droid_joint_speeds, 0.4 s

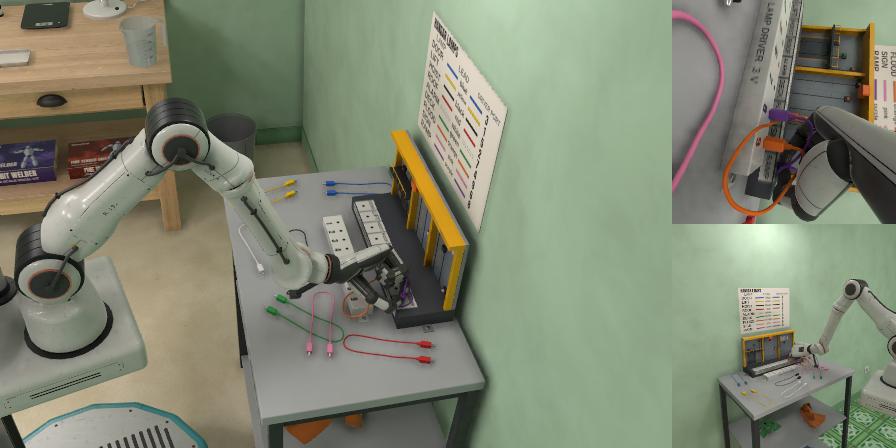R joints 11 40 116 15 -54 -50, 758 -170 850, 55 -66 -51, 81 57 12, 0, tips 22 52 155, 26 79 158, 9 64 89, -15 62 79, -31 59 72. Torso joints 510. Base. Camera 66 -1074 2033, 37 66 -65, 89 -45 4

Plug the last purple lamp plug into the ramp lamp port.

[-0.01, -0.03, -0.01, 0.00, 0.09, -0.06, 1.00, 0.000, 0.000, 0.000, 0.000, 0.000, 0.000, 0.000, 0.000, 0.000, 0.000, 0.000, 0.000, 0.000, 0.000, 0.000, 0.001, 0.000, 0.000, 0.000]
